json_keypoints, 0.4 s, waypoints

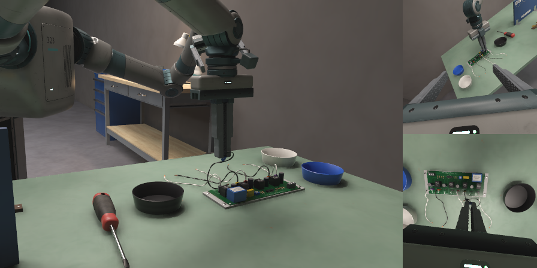R 603 -260 86, 6 -2 -100, -88 -48 -4, 7. L 604 86 277, 29 -84 -47, -94 -15 -31, 128. Camera 579 -981 286, -3 97 -22, 100 4 4
{"right": {"points": [595.8, -257.5, 205.3, 614.4, -253.9, 86.0, 590.9, -266.8, 85.0]}, "left": {"points": [569.0, 186.3, 333.3, 534.1, 74.9, 254.3, 673.0, 96.9, 300.4]}}

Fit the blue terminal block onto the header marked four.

{"right": {"points": [622.2, -184.4, 179.3, 661.7, -225.4, 73.2, 644.5, -236.3, 73.0]}, "left": {"points": [568.8, 186.8, 333.4, 534.0, 75.4, 254.4, 672.8, 97.4, 300.7]}}
